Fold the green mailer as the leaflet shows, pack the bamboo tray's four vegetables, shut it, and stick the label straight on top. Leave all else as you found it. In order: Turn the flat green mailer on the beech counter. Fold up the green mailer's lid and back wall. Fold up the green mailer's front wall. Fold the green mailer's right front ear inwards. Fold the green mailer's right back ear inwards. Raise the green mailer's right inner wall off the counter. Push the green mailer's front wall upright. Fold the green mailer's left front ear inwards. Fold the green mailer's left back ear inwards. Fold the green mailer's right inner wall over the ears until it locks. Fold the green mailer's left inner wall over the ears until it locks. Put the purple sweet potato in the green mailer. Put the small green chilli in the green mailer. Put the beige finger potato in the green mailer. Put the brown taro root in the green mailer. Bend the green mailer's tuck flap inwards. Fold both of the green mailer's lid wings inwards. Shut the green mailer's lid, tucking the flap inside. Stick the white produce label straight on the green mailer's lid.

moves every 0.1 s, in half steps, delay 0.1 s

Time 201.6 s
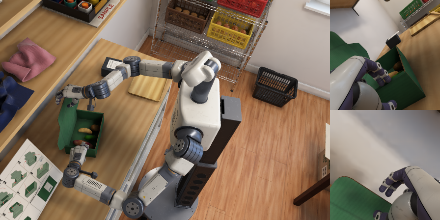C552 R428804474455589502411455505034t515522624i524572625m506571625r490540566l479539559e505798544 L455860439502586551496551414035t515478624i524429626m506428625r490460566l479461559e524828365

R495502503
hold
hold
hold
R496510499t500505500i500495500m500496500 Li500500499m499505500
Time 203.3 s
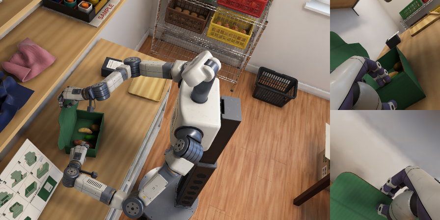C552 R428807474456590503411455505003t515536625i524554626m506554625r490540566l479539559e505800544 L455860439502586551496551414035t515478624i524429625m506428625r490460566l479461559e524828365

R498504499499500502500t501508497i499496497m500498498r500500499
R513510499500500515500t502516494i498492496m499495497r500500497l500500498
R527514499502500530500t502521492i497491496m499493496l501500497 Lm500505500
R540516498504500538500t502518493m499492496r500500497e528534526
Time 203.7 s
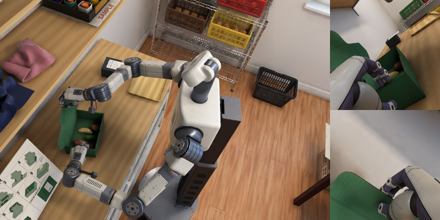C552 R430808474448585503415447505000t515539624i524554625m506553625r490540564l479539558e507802546 L455860439502586551496551414035t515478624i524429625m506429625r490460566l479461559e524828365

R540520498504500540500i497490496m500491495r500500497l501501497e531536525
R540522498503500542500i498489496r500500497e531538523
R538526498503500542500r500500497l500500498 Lm500505500
R535530499504500540500r500500497l500500498
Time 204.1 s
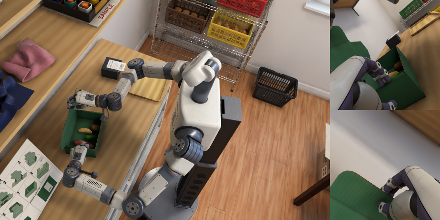C552 R438809474426567504433426504000t515540623i524554626m507554625r490540561l479540555e513809550 L455860439502586551496551414035t515478624i524429625m506429625r490460566l479461559e524828365

R530536498502500540500
R525546499504500540500i497488495m498490495r500501497l500501498
R519552499504500540500 Lm501505500
R515558500504500540500t502513495l500501498e525534499
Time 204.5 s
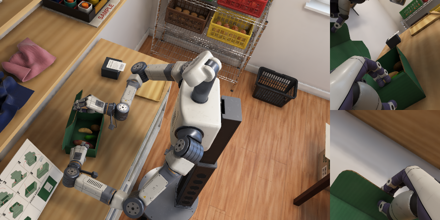C552 R444813473410544505456410503000t515542622i523555626m507555625r491541557l479540552e519817551 L455860439502586551496551414034t515478624i524429625m506429625r490460566l479461559e524828365

R508562500504500538500i498487495m498488494r499501499
R502564501504500538500 Lm500505500
R498562501504500540500
R491562502504500540500i498489495m499490495r500502499l500501500
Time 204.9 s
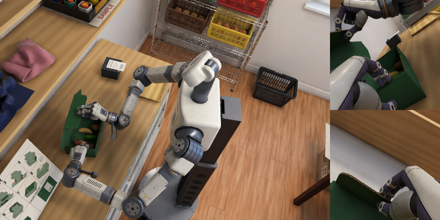C552 R445822473402518506482402501000t515540623i524553625m506553624r490541557l478541551e522823548 L455860439502586551496551414034t515478624i524429625m507429625r490460566l479461559e524829365

R489558501503498536500
R489542501502498523500t502517493i498491496m500491496
Lm500505500
hold
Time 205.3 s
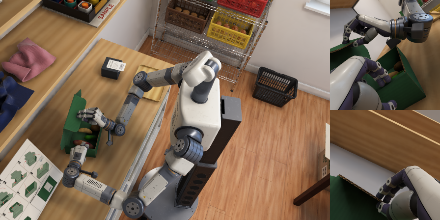C552 R444827473400498505502400500000t516539624i525553625m507554625r490543556l478542551e523826543 L455860439502586551496551414034t515478624i524429625m506429625r490460566l479461559e524828365

hold
Rt500513495i497492497m499493497 Lm500503500
R494512498t500504499i499497499m499497499 Lt500494499i499502500m500504499r500500499
Rt500499500i500501500m500501500 Lt501485497i499506499m500508498r500500497l500499498
R500512500t500497500i501503500m500503500 Lt502477494i499511498m499512496l501500497
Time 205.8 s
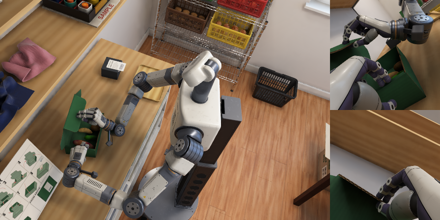C552 R444828473400499505501400500003t516538624i525555626m507556625r490543556l478542551e523826543 L455860439502586551496551414028t515472623i523430625m506429625r490460565l479461559e524829365

R524508504500500492500t500495500i500504500m501504500 Lt502480494i499511497m499513496r500500497l501499497
R549506509499500487500t500486500i500514499m500514499r500498504l501498502e520500534 Lt499511503i500499501m500501501r500500502l500500502
R568504516500500484500t499489500i499514498m500514498r500499503l500499503 Lr500500502l500500502
R570504525501496480500t499492500i498512497m499512498r500498507l501498506 L501510496
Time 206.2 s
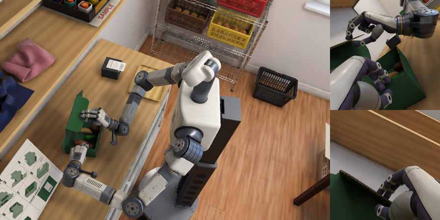C552 R453829475400506505494400500027t516527624i525570625m508570625r490542559l478540553e526827549 L455860439502586551496551414023t516469623i523429626m506434625r490460565l479461558e524828365

R555500550503482472500i498506498m498506499r500500504 L503486490r500500501l500500501
R536496574505466466500i498502499m498501500r500499503l500499502 L506458479498498501500i500504500m500497501
R525492592504458462500i500497501m499497501r500500502l500500502e553396649 L506432462506486502500
R523492591502456461500i500495502m500495501r500500502e562382639 L506422448514474502500i500501500m500499500
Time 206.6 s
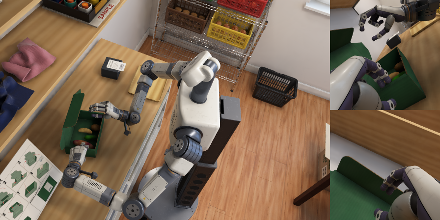C552 R461829487405527487473404494035t515525624i523575624m506574624r490541563l478539557e535816571 L456853435500586551498551414030t515476624i523431626m506430626r490460566l479461559e527827360

R516494587492462459500i501495502m500495501r500500502e567386613 L503422435523462500500
R507496581480470457500r500500502l500500502 L500426432529454500500
R498498570465484460500i500498500 L492444444532452488500
R491500558456496463500r500499501 L484462460533456478500
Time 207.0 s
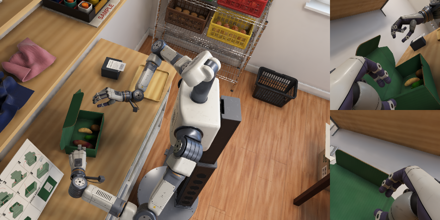C552 R463829502420549464449414497030t515524624i524570626m506570625r490541566l478539559e548797590 L455839423485576564522565428030t515476624i523431626m506430626r490460566l479461559e541827349

R486504546451506466500 L477482477534462468500
R482504543451510468500 L475492487533464463500e525510499
R483504539451510468500 L475500493533466461500e519508499
R485504540451510468500 L474502495531468461500e516508500
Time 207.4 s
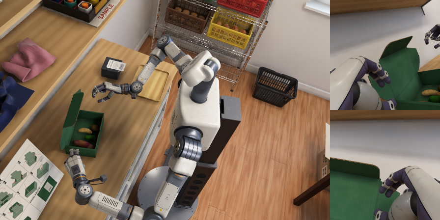C552 R461830510430552450432432525030t515525624i523569625m506569625r490540566l478539560e552794592 L451836420484564575554570452030t515476624i523431626m506430626r490460566l479461559e546829348

R485502540451510468500 L476504498532468459500
R485504541451512466500 L476502498532468459500
R485504541451512466500 L476502498532468459500
R485506540451510468500 L474502495531468461500
